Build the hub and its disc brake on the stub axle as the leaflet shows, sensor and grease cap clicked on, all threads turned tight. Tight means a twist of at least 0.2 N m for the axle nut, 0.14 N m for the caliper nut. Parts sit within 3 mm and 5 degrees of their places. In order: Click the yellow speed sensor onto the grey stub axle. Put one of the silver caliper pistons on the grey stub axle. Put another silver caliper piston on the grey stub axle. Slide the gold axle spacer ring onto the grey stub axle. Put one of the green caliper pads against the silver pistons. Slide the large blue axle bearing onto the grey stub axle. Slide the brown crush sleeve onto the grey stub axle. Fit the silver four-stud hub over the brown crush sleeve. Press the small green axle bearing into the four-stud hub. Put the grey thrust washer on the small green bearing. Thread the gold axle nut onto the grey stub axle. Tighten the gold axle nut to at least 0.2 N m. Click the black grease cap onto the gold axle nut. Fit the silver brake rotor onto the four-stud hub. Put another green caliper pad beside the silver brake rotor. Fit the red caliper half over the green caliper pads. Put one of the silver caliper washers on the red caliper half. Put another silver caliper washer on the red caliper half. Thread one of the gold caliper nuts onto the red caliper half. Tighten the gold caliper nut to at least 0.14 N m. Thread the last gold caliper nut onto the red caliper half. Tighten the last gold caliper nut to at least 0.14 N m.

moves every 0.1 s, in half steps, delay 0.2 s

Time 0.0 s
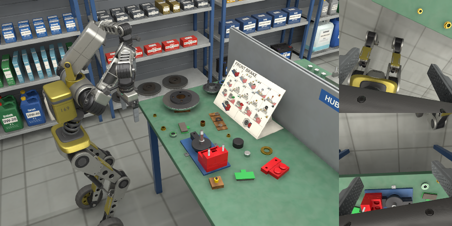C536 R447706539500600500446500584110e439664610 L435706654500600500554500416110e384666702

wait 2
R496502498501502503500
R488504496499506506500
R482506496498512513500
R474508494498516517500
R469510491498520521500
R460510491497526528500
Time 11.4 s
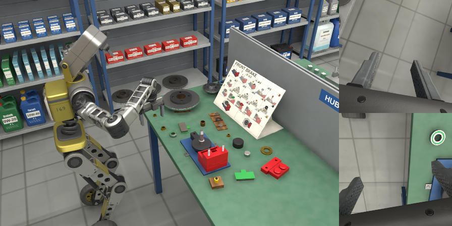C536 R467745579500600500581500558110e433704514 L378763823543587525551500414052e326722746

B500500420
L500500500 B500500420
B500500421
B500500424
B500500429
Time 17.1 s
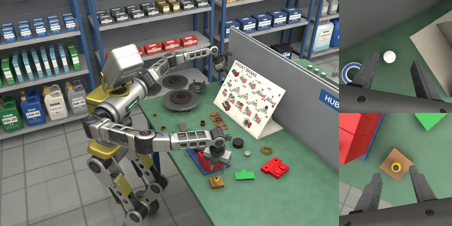C536 R542766507506599513589500454045e467709495 L586763712547587485469500405052e491722700

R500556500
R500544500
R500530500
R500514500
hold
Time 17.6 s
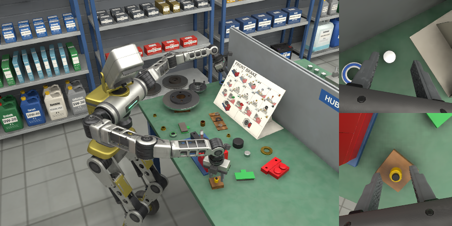C536 R542779507506599512589500454045e467716494 L586763712547587485469500405052e491722700

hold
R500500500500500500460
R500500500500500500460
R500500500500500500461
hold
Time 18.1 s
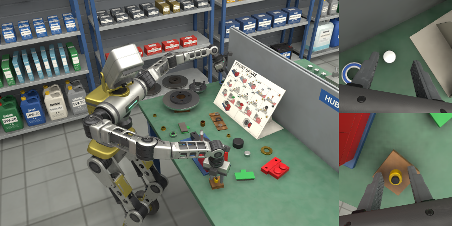C536 R542781507506599512589500454024e467717494 L586763712547587485469500405052e491722700

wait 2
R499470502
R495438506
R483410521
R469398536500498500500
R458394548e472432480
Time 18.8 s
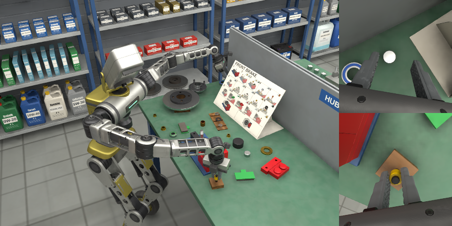C536 R541775508506599512589500454019e466714493 L586763712547587485469500405052e491722700

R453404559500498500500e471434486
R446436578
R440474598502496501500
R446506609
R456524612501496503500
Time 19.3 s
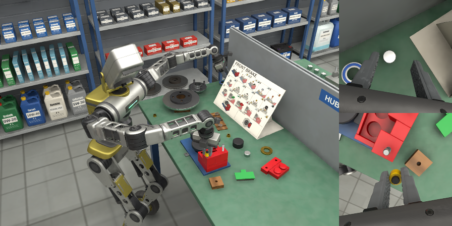C536 R532751520507599512589499455019e459698489 L586763712547587485469500405052e491722700

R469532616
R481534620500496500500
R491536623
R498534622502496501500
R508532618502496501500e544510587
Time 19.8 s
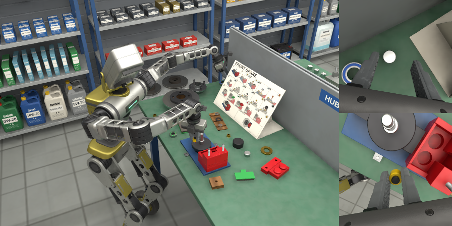C536 R519756553506599512591500458019e465696496 L586763712547587485469500405052e491722700

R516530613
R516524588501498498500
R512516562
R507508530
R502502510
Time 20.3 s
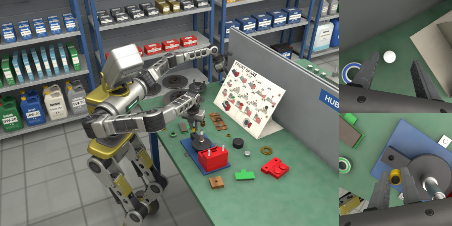C536 R521764583505599513592501461019e476700519 L586763712547587485469500405052e491722701

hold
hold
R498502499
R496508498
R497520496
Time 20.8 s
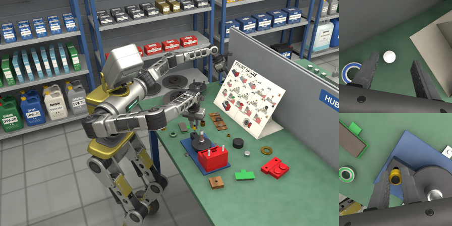C536 R522765587505599513592500461019e477701522 L586763712547587485469500405052e491722700

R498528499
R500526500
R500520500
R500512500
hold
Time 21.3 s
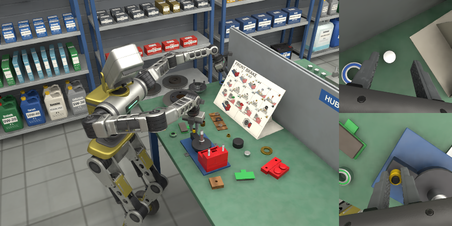C536 R521771586505599513592500461019e477703522 L586763712547587485469500405052e491722700

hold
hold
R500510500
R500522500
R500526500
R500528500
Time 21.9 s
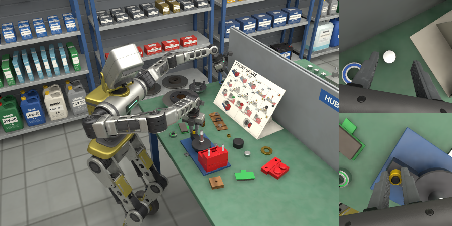C536 R521773587505599513592500461019e477705522 L586763712547587485469500405052e491722700

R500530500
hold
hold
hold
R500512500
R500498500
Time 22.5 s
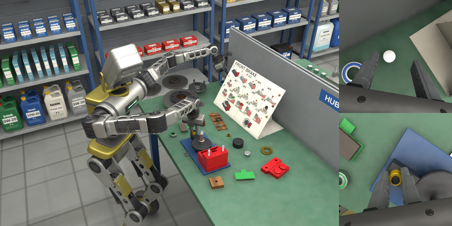C536 R521774587506599514592500461019e477706522 L586763712548587485469500405052e491722701

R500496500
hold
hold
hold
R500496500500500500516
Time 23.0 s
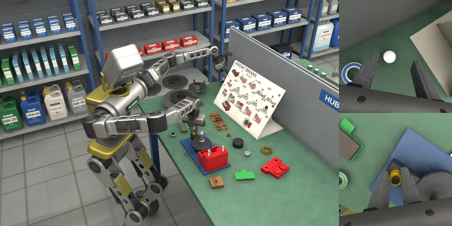C536 R521774587505599513592500461019e477706522 L586763712547587485469500405052e491722700

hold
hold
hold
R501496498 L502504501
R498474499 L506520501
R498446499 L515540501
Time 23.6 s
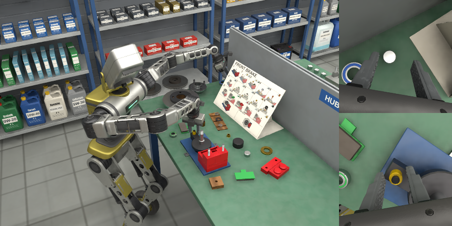C536 R521773587506599513592500461035e477705522 L586763712547587485469500405052e491722700

R500416500 L519560503
R496402494499504502540 L521568504
R477422466497524505540 L513560504500498500500
R454454435498546508540 L505544503
R438484413497560510537 L500530500
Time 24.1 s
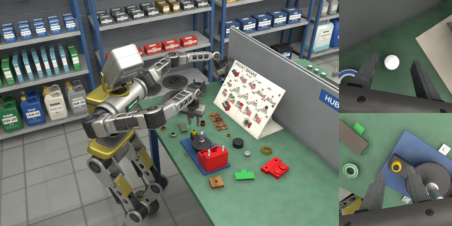C536 R521757586505599513592500460037e475697521 L590775712547587485469500405052e496719698

R431504405496568509500e450462417 L498522499
R429514405496570509500e443466421 L500512500
R429518405496570509500 L500504500500500500460
R430520403496570509500 L500500500500500500460
R432518404494570508500 L500500500500500500460
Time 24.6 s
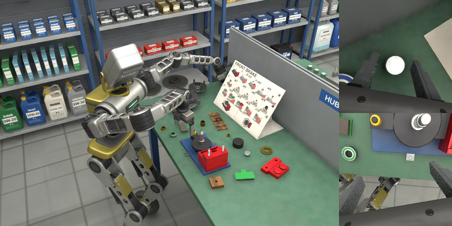C536 R505752564504600508558504418105e463686501 L591783713547587485470500405052e499718696

R435516410495566506500 L500500500500500500490
R442516420495560506500 L500500500500500500490
R455514438496546504500e447490467 L500500500500500500490
R469508458496530503500
R484504479497514501500
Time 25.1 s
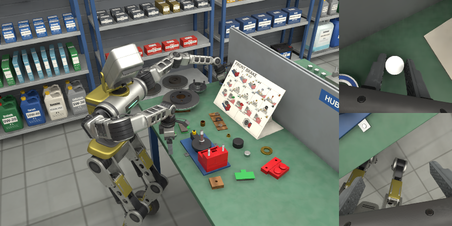C536 R488756540501600502499502400105e445683483 L590783713547587485470500405031e499718696

hold
hold
hold
hold
hold
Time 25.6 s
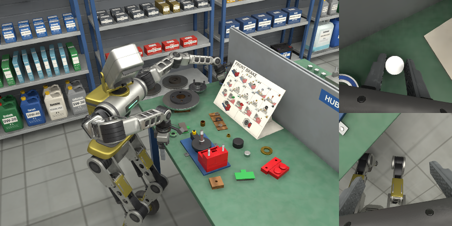C536 R484758534500600500485500401105e440682480 L591783713547587485470500405031e499718696

L491474496500502500500
L477446488
L444436479499506502500e422534540
L415438469499508502500e402540541
L408438457502510501500e400542531
L415436438502512501500
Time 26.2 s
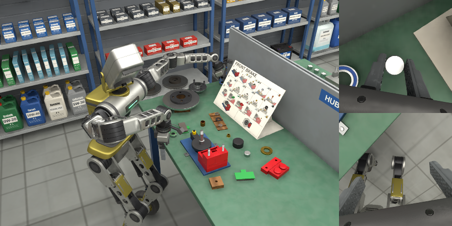C536 R484758534500600500485500401105e440682480 L585774710547587483468499405031e489723701

L438438413499512502500
L460446395499512502500
L475460380501514503500
L481474372498514504500e517494497
L481486368498514504500e524492496
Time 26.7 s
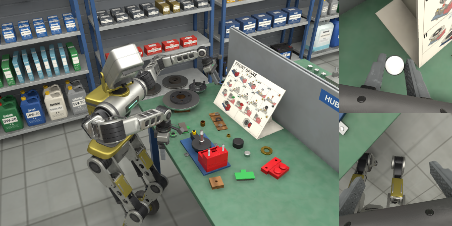C536 R484758534500600500485500401105e440682480 L566759694545587481460500408031e472729706

L481494368499514502500e529488495
L480498369499514502500e538484492
L482496370497514501500e549478486
L480500369499514502500
L482498370500514500500
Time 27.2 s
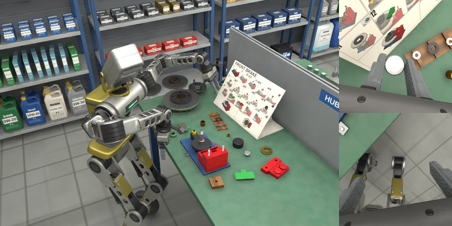C536 R484757534500600500485500401105e440682480 L561753657541588476449500414031e478726705

L481496372500514500500
L481496372498512499500
L481496372497512501500
L481496372497514501500e579458439
L480496374498514499500e578456429
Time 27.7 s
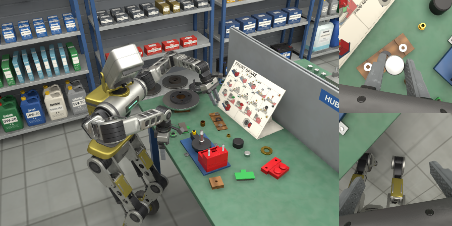C536 R484758534500600500485500401105e440682480 L556753625538588472440500420031e497717698

L480494374499512497500e575456417
L481496372500512500500
L483496373498512499500
L481496372498512499500
L481496372498514499500e544474388
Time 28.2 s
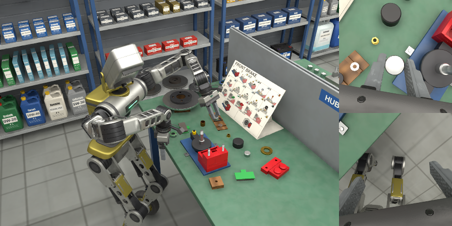C536 R484758534500600500485500401105e440682480 L551752591535588467431500428031e518706676

L480498374498514499500e534478387
L481502381496512498500e524488393
L485522408496508498500e516504414
L492544440498506499500e511516443
L497554470
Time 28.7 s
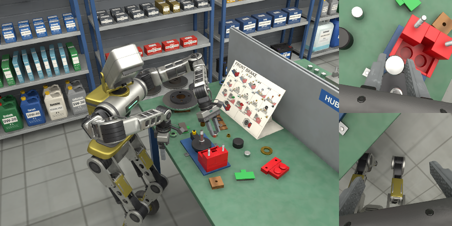C536 R484758534500600500485500401105e440682480 L545752553530587462422499437031e529700646

L501552489
L500534500
L499512502
hold
hold
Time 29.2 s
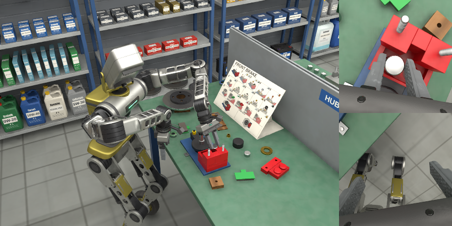C536 R484758534500600500485500401105e440682480 L544764544530587460421499439031e531705638

L502514501
L502526501
L500528500
L500522500501502498510
L500512500501500498507
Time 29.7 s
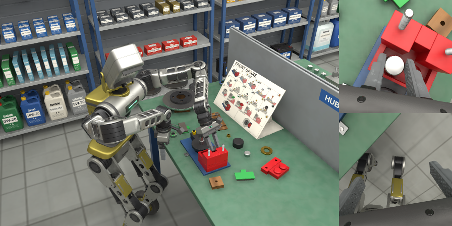C536 R484758534500600500485500401105e440682480 L544768545530587460421499439031e531707637

L500504500500500500500
hold
L500500500
L500494500508500506500
L500490500518500513500
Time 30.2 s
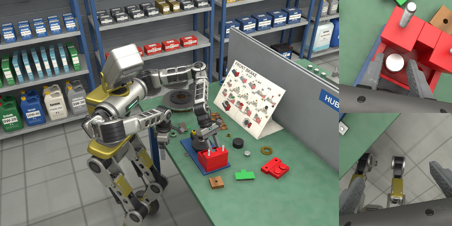C536 R484758534500600500485500401105e440682480 L544769545530587460420500440038e532708637

L500490500524500519500
L499498502529500523500
L498500504530500524500
L496502503533500523500
L497500501531500522500e489494437
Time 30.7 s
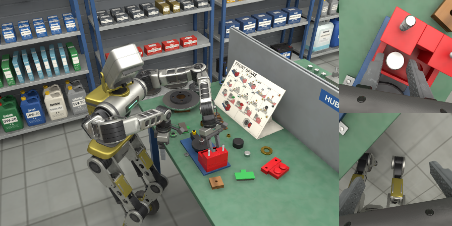C536 R484758534500600500485500401105e440682480 L544768545516596479420499439038e531706630

L499500502526500520475
L499498502514500512500
L499500502
hold
L502502501
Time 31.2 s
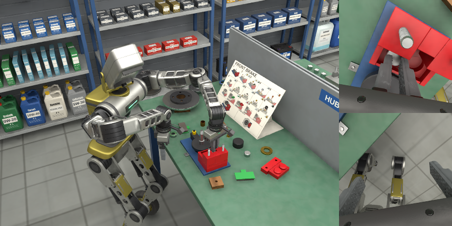C536 R484758534500600500485500401105e440682480 L544768545499600500420499440013e529706616

L500510500
L500518500
L500522500
L501524498
L501528498
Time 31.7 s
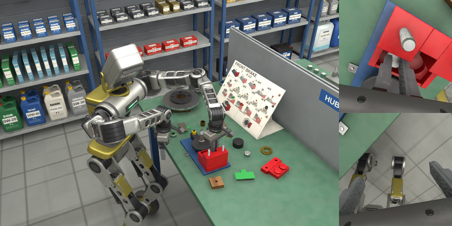C536 R484758534500600500485500401105e440682480 L543770546500600500420499440013e529707616

L501528498
L502524501
hold
L502522501502500501500
hold
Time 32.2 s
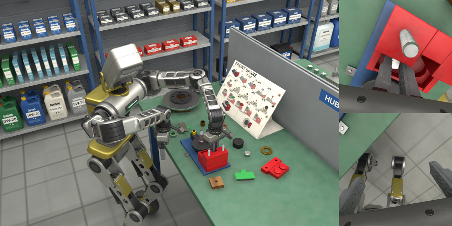C536 R483757534500600500485500401105e440682480 L543773546500600499420500439013e530708616

hold
L503490499
L503458504
L509420522e499456529
L516410553498498499500
